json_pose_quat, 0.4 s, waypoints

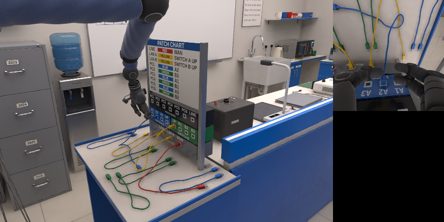R 821 40 981, 30 11 -95, 5 99 12, 24, tips 0 -24 159, 15 23 160, -15 23 160. Base. Camera 181 -1051 1464, 55 76 -34, 80 -59 -2
{"arm": {"position": [0.821, 0.040, 0.981], "rotation": [0.148, 0.032, 0.987, 0.058], "gripper": 0.024, "thumb": [0.000, -0.024, 0.159], "index": [0.015, 0.023, 0.160], "middle": [-0.015, 0.023, 0.160]}, "base": [0.000, 0.000, 0.000]}

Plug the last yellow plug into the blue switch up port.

{"arm": {"position": [0.805, 0.113, 0.947], "rotation": [0.126, 0.026, 0.992, 0.008]}}
